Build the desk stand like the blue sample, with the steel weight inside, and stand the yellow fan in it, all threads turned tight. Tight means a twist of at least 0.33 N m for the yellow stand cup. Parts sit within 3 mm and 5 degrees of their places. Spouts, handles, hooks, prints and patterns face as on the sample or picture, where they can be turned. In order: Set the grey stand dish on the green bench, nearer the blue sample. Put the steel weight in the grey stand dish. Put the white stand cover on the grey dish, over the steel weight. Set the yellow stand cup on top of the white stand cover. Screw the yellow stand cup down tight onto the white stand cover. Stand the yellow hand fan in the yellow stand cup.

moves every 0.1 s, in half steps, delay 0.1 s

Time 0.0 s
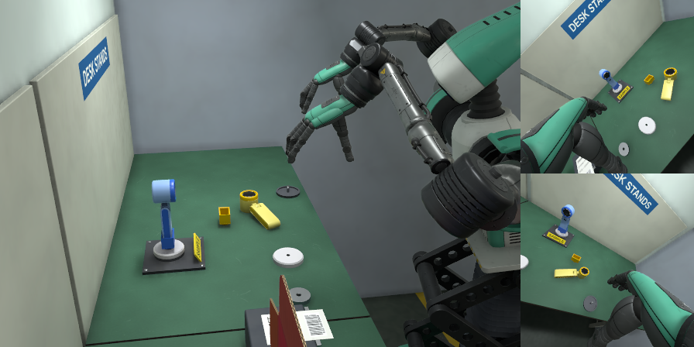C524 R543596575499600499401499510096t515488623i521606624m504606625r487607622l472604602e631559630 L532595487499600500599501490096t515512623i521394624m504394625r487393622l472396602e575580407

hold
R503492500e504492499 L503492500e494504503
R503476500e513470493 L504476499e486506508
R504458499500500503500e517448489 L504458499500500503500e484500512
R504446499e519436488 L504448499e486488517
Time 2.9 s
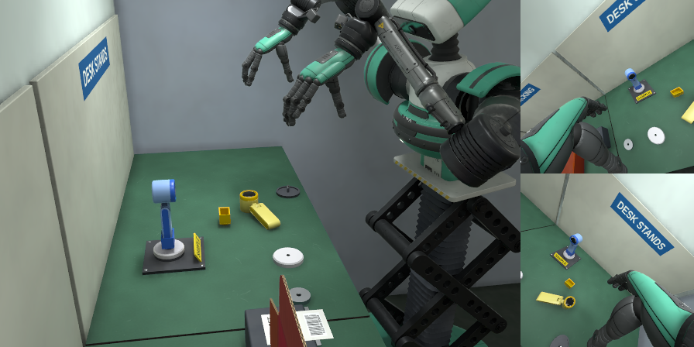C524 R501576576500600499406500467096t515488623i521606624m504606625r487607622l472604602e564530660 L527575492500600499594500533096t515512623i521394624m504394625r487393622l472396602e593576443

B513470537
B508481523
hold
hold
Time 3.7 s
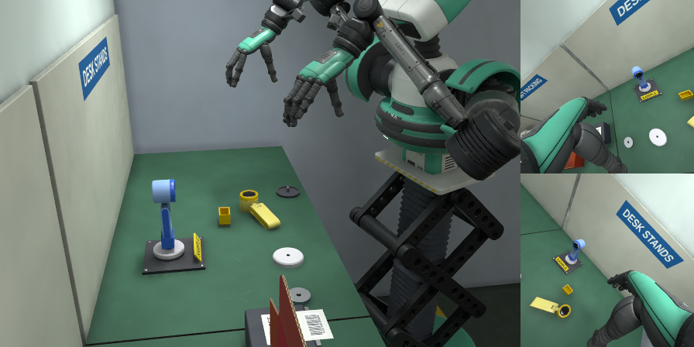C524 R494576574500600499408499460096t515488623i521606624m504606625r487607622l472604602e550530663 L527575491500600499592500540096t515512623i521394624m504394625r487393622l472396602e596576448

hold
hold
hold
hold
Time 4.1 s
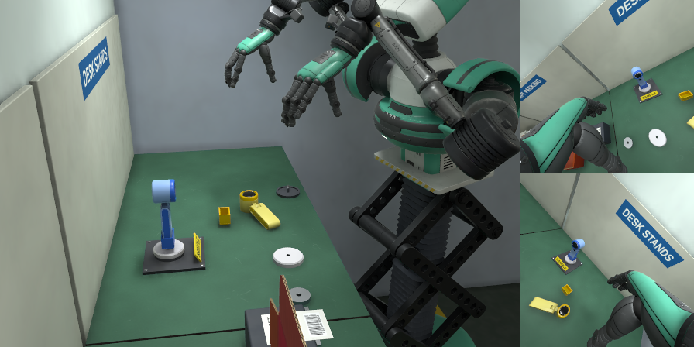C524 R494576574500600499408500460096t515488623i521606624m504606625r487607622l472604602e550530663 L527575491500600499592500540096t515512623i521394624m504394625r487393622l472396602e595576448

Li501500500r500511501l500502501
Li502500500m501500500r500542494l502524507
Li502500500m502500500r502563467l506554496
Lr503550448l507560468
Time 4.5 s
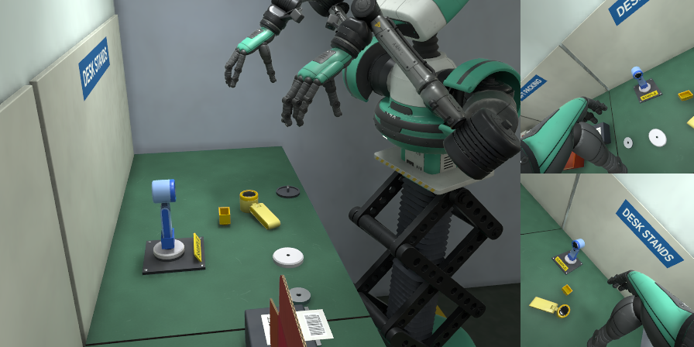C524 R494576574500600499408500460096t515488623i521606624m504606625r487607622l472604602e550530663 L527575491500600499592500540096t515512623i523395624m505394625r488438613l474424609e595576448

Ll505538455
Ll501511465
Ll500500486
Lr500499495l500499494
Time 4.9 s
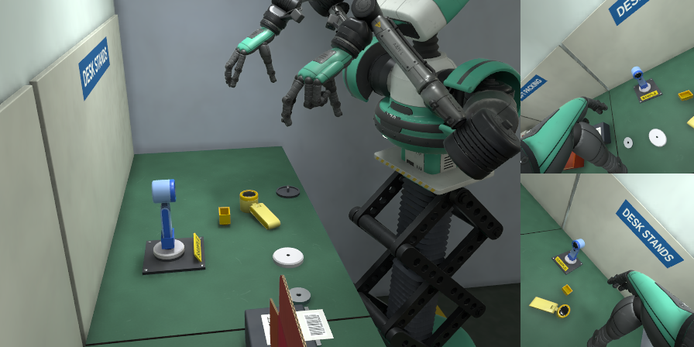C524 R494576574500600499408500460096t515488623i521606624m504606625r487607622l472604602e550530663 L527575491500600499592500540096t515512623i523394624m506394625r490461570l478462562e595576448

hold
Ri501500500r500489501l500498501 Lr500500498
Ri502500500m501500500r500458494l502476507 Lr500500499
Ri502500500m502500500r502437467l506446496
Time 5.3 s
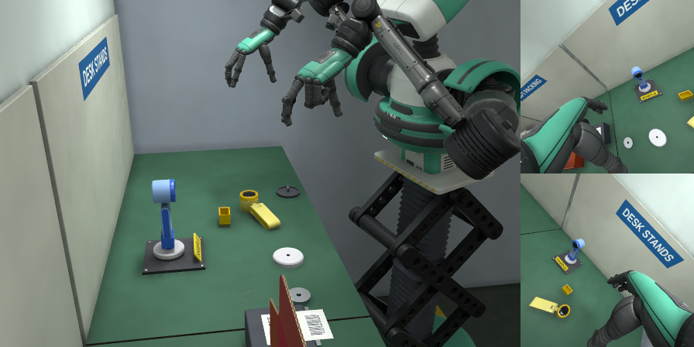C524 R494576574500600499408500460096t515488623i522605624m504606625r487589622l472597606e550530663 L527575491500600499592500540096t515512623i523394624m506394625r490460567l479461560e595576448

Rm502500500r503450448l507440468
Rl505462455
Rl501489465
Rl500500486
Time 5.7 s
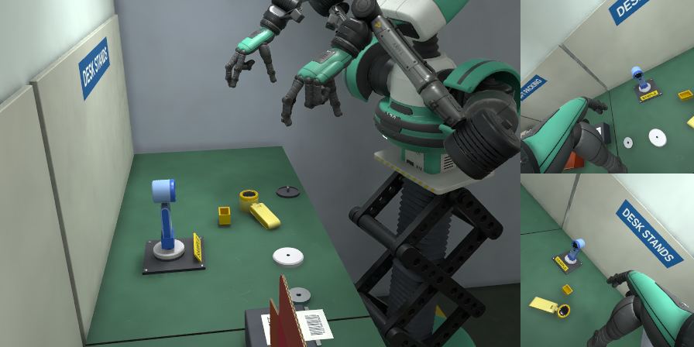C524 R494576574500600499408500460096t515488623i523606624m506606625r490539571l479538566e550530663 L527575491500600499592500540096t515512623i523394624m506394625r490460566l479461560e595576448

Ri500499501r500501495l500501494 Li501502501
R503508503500498500500t500503501i500497501m500499500 L500508497t500494501i501508501m500506500
R508522506500496500500t500507502i500495502m500496501r500500496l501501497 L499522490t500489501i500509501m500512500e521504491
R514548512500488500500t500503501i500499500m500498500r500500499l500501499 L496548482500502500500t500492501i500505500m500512500e534516487
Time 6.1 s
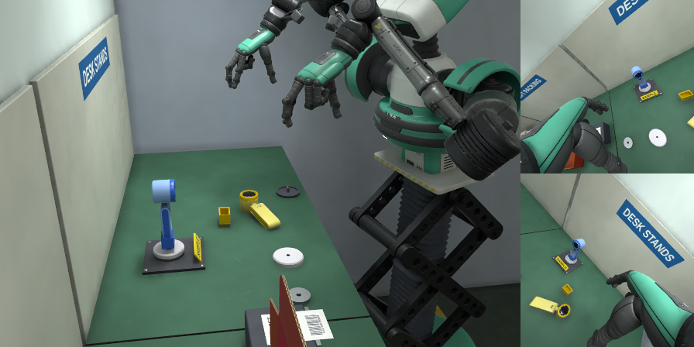C524 R495578574500600499409500458096t515491624i523601626m506605626r490540566l479539560e550532664 L527577491500600499592500540090t515506624i524402626m506400625r490460566l479461560e597576447

R522574517500480500500t500499500i501503499 L495574472500504500500t500494500i500504500m500505500e550532483
R529592522500470500500 L494594465500506500500t500495501m500502500
R531598523500464500500 L492600460500508500500t500483501i499508501m500506500r500500498l501499498
R528586520500466500500 L495586466500508500500t500498500i500501500m500501500r499500500l500499500
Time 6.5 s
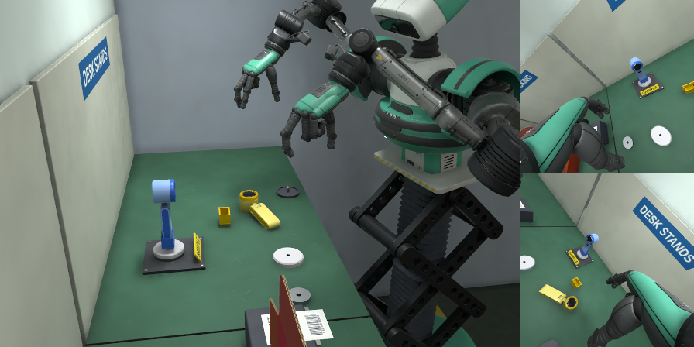C524 R500596579500600499419499441096t515490624i524604625m506604625r490540566l478539559e548547674 L525595483500600499593500536074t515496625i524407626m506407625r490460566l479461559e609584444

R519560515500476500500 L496560476t500491500i500504500m500505500r500500499l500500499
R514542512500482500500 L496544482500504503500t500507499i500498499m500498500r500500501l500500501
R513538510500484500500 L498538483
R514538506501482499500 L499538484500504500500
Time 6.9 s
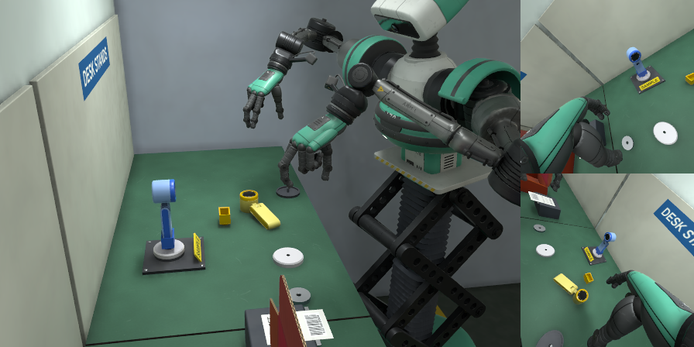C524 R503607581500600499429499429096t515490624i524604625m506604625r490540566l478539559e546568680 L524606479499600500594501533073t515496625i523408625m506408625r490460566l479461559e616587443

R515546507501478499500e488684487 L498546483500504500500
R519566515500470500500e519700479 L494566473500506500500
R525586523500464500500 L492584466500508500500t500501500
R531594526501460501500 L494594462499508501500
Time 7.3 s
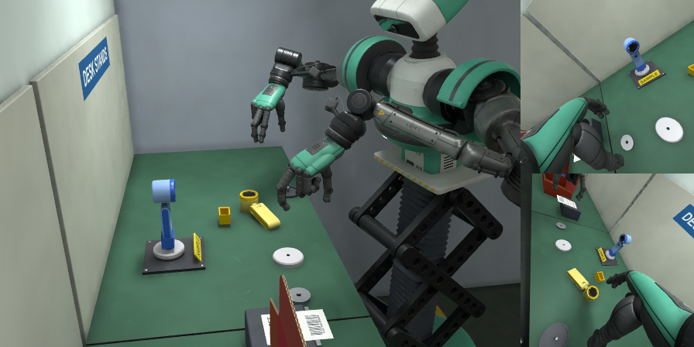C524 R508623584500600498449499414096t515490624i524604625m506604625r490540566l478539559e550604677 L522622472500600500596500528077t515499624i523407625m506407625r490460566l479461560e622590443

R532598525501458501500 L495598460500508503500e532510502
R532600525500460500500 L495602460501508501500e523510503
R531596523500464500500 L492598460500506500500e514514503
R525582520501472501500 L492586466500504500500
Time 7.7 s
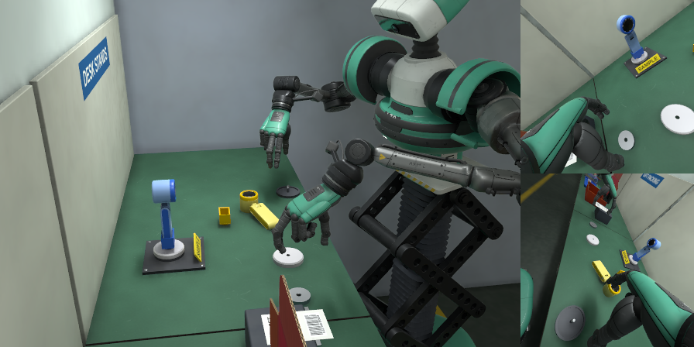C524 R514642589500600498472498404096t515490624i524604625m506604625r490540566l478539559e568617677 L521641465500600500597501523077t515499624i523407625m506407625r490460566l479461560e627593443

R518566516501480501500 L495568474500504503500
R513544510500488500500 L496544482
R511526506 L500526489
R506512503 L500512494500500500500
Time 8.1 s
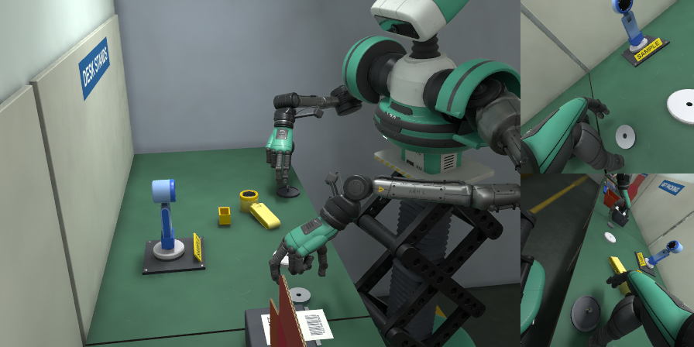C524 R517652591500600498481498402096t515490624i524604625m506604625r490540566l478539559e574618677 L520652461498600500598502521077t515499624i523407625m506407625r490460566l479461560e627596444

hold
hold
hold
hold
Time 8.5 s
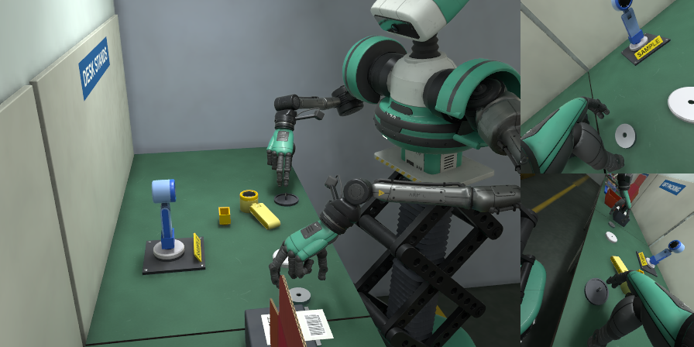C524 R517653591500600499481499402096t515490624i524604625m506604625r490540566l478539559e574618677 L520652460499600500598501521077t515499624i523407625m506407625r490460566l479461560e627596444

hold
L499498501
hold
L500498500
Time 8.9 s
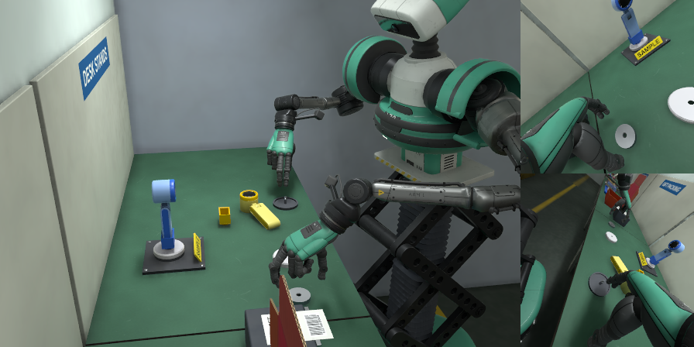C524 R517653591500600499481499402096t515490624i524604625m506604625r490540566l478539559e574618677 L520652461499600500598501521077t515499624i523407625m506407625r490460566l479461560e627596444

hold
hold
R497500486
R495500469500504500500
R490500443500512500500
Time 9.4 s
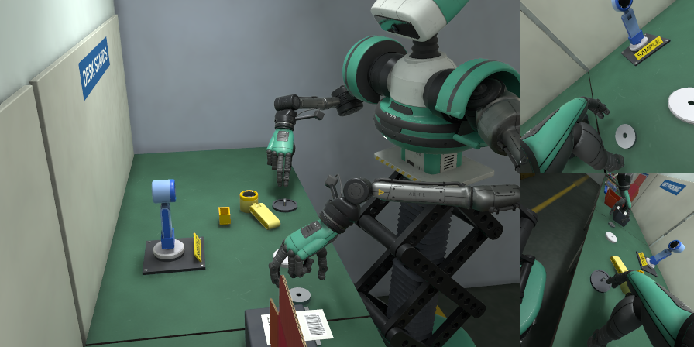C524 R517653589500600499481499402096t515490624i524604625m506604625r490540566l478539559e571618677 L520652460498600500598502521077t515499624i523407625m506407625r490460566l479461560e627596444

R489500425500518500500
R487500423500518500500e437528460
R490500435500514500500
R494498453500508500500
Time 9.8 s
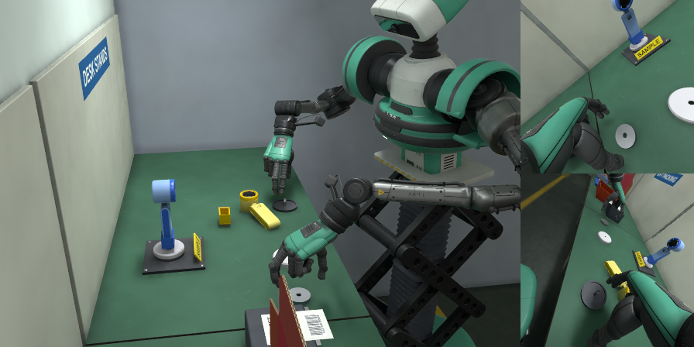C524 R514653573500600500469500405096t515490624i524604625m506604625r490540566l478539559e558623670 L520652460499600500598501521077t515499624i523407625m506407625r490460566l479461560e627596444

R498498472499504501500
R500500486499502501500
hold
hold
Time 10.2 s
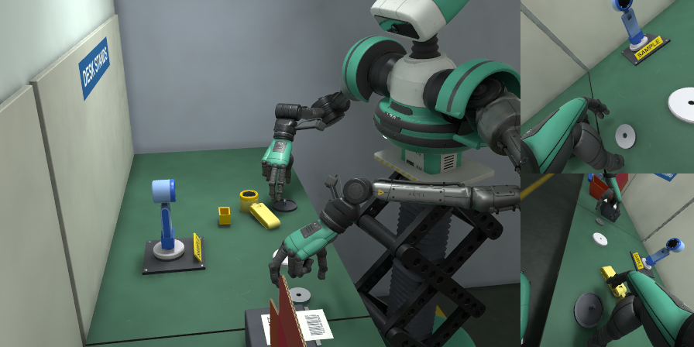C524 R514653569500600500467500405096t515490624i524604625m506604625r490540566l478539559e556625666 L520652460499600500598501521077t515499624i523407625m506407625r490460566l479461560e627596444

R500498500
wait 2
R503508500t500505501i500496501m500497500
R507518499t500507501i500494501m500495500
R509532497t500507500i500494500m500495500
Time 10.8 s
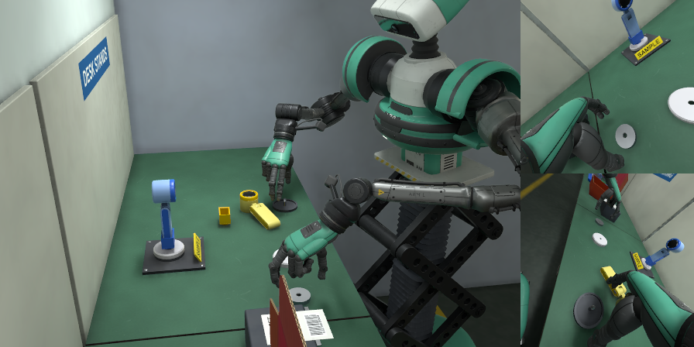C524 R514654569500600499467499405095t515493624i524602625m506602625r490540566l478539559e557626666 L520652460499600500598501521077t515499624i523407625m506407625r490460566l479461560e627596444

R509542497t500505500i500496500m500495500
R507542499t500501500m500499500
R503534500t500508501i500496501m500495500r500500499l501500499
R501524499t500501500i500498500m500498500r500501500l501500500
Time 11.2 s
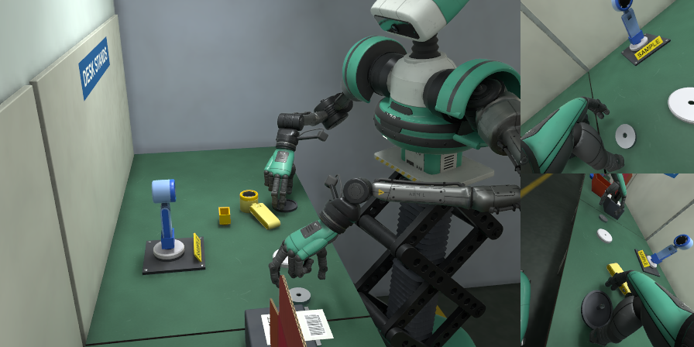C524 R515663569500600499467499406082t515499625i524596626m506597625r490540566l479539559e560627667 L520652460499600500598501521077t515499624i523407625m506407625r490460566l479461560e627596444

R500514500t500505500m500498500
R500506500t500497499r500500501
hold
hold
